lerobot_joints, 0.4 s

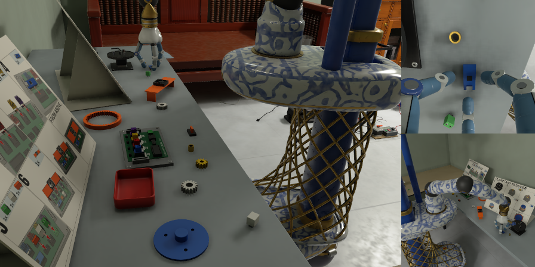R joints 63 64 49 92 -58 54 -165, 491 -266 21, -1 0 -100, -99 14 1, 43, tips 0 -30 147, 25 14 147, -26 15 146. Torso joints 504. Base. Camera 290 1082 427, 0 -89 -46, -100 -1 3
{"j1.pos": 63.5, "j2.pos": 63.5, "j3.pos": 48.5, "j4.pos": 91.8, "j5.pos": -57.6, "j6.pos": 53.5, "j7.pos": -165.2, "grip.pos": 30, "thumb_x.pos": 0.0, "thumb_y.pos": -29.6, "thumb_z.pos": 146.6, "index_x.pos": 25.2, "index_y.pos": 14.4, "index_z.pos": 146.6, "middle_x.pos": -25.7, "middle_y.pos": 14.8, "middle_z.pos": 146.5, "t1.pos": 504.4, "forward.pos": 0.0, "left.pos": 0.0, "turn_left.pos": 0.0}

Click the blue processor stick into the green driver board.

{"j1.pos": 63.1, "j2.pos": 64.4, "j3.pos": 47.8, "j4.pos": 91.6, "j5.pos": -58.2, "j6.pos": 52.6, "j7.pos": -164.9, "grip.pos": 29, "thumb_x.pos": 0.0, "thumb_y.pos": -27.5, "thumb_z.pos": 146.4, "index_x.pos": 23.2, "index_y.pos": 13.4, "index_z.pos": 146.5, "middle_x.pos": -23.7, "middle_y.pos": 13.9, "middle_z.pos": 146.3, "t1.pos": 504.3, "forward.pos": -0.1, "left.pos": 0.0, "turn_left.pos": 0.0}
